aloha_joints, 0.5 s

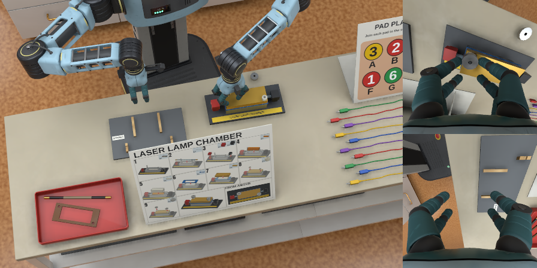R joints 100 62 -78 129 -73 103 -98, 350 -200 937, 0 0 -100, 98 -21 0, 70, tips 19 -43 131, 19 43 131, -19 43 131, -19 -43 131. L joints 108 27 -101 96 -74 87 163, 463 70 894, 0 0 -100, -12 99 0, 27, tips 19 22 131, 19 -21 131, -19 -22 131, -19 22 131. Torso joints 562. Base. Camera 1239 -310 2625, -36 13 -92, 36 93 -1
[1.891, 0.480, -1.756, 1.673, -1.292, 1.512, 2.849, 0.24, 0.019, 0.022, 0.131, 0.019, -0.021, 0.131, -0.019, -0.022, 0.131, -0.019, 0.022, 0.131, 1.748, 1.089, -1.365, 2.260, -1.275, 1.792, -1.718, 0.63, 0.019, -0.043, 0.131, 0.019, 0.043, 0.131, -0.019, 0.043, 0.131, -0.019, -0.043, 0.131, 0.562, 0.000, 0.000, 0.000]

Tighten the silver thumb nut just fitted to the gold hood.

[1.867, 0.464, -1.729, 1.663, -1.310, 1.528, 2.518, 0.08, 0.018, 0.013, 0.129, 0.019, -0.007, 0.128, -0.019, -0.010, 0.128, -0.019, 0.009, 0.128, 1.748, 1.089, -1.365, 2.260, -1.275, 1.792, -1.718, 0.63, 0.019, -0.043, 0.131, 0.019, 0.043, 0.131, -0.019, 0.043, 0.131, -0.019, -0.044, 0.131, 0.562, 0.000, 0.000, 0.000]
